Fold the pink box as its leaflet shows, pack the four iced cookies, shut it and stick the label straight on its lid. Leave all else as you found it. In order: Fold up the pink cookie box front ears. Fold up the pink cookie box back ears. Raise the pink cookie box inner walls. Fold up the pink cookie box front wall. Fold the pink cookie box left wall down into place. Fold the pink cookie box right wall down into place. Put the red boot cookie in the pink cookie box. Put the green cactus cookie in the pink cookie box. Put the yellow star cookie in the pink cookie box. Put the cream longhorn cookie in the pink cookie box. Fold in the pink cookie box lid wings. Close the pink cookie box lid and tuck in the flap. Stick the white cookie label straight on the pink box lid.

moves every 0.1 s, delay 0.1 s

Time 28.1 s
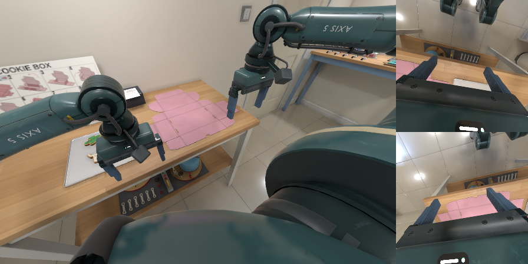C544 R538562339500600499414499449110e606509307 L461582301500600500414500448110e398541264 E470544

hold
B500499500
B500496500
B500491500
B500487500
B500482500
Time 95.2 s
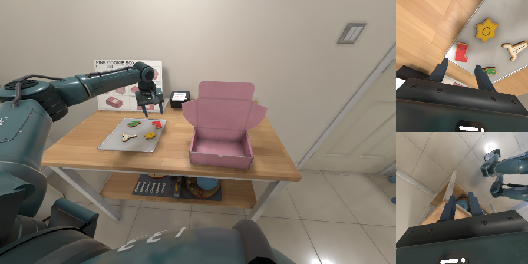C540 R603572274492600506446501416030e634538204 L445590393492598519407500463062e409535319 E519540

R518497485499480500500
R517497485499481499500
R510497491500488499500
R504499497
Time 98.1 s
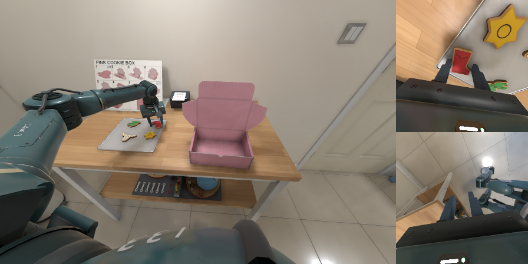C540 R609571269492600503469500405030e633538197 L443608398492598519408500462047e413543321 E519540

hold
hold
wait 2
L502478495
L506459488e490481494
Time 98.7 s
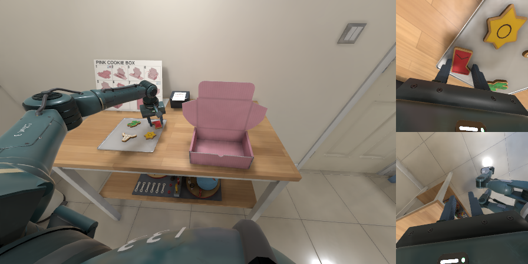C540 R609571269492600503469500405030e633538197 L443606397492598519407500462046e412542321 E519540

L515455478500502500500e486478491
L524468468500505500500
R500500500 L530479462500506500500
L533485459500506500500
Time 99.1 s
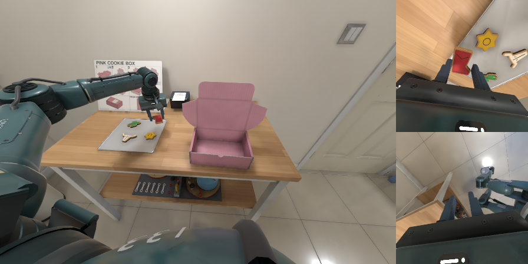C540 R609571269492600503469500405030e633538197 L452591385493598520406500467046e406535318 E519540

L534488458499507500500
L535489458499507500500
L534489458499507500500e501492500
L535489458500507500500
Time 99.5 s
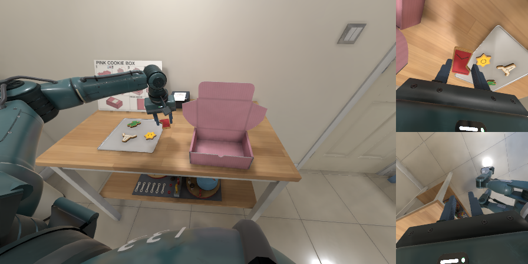C540 R609571269492600503469500405030e633538197 L464587370495598521403500475046e405534317 E519540

L538490461500507500500
L542491465499507500500
L547494474499508500500
L552497483499508500500e538493518
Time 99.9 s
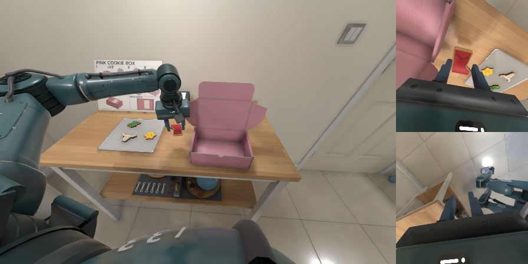C540 R609571269492600503469500405030e633538197 L480583355496598521401500485046e410531319 E519540

L555501493499507500500
L555502500500507500500
L555503504500507499500
L555503505500507499500
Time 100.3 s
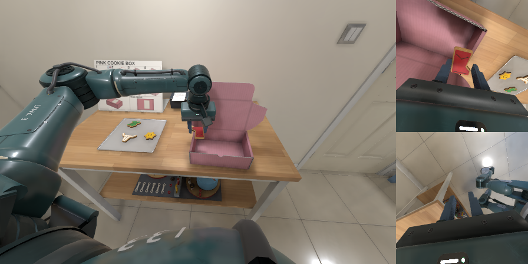C540 R609571269492600503469500405030e633538197 L503583353498598521400499496046e428530327 E519540

L555503505500507499500e550500506
L555503504500507500500e551499502
L556503504501507500500
L552504504501507500500
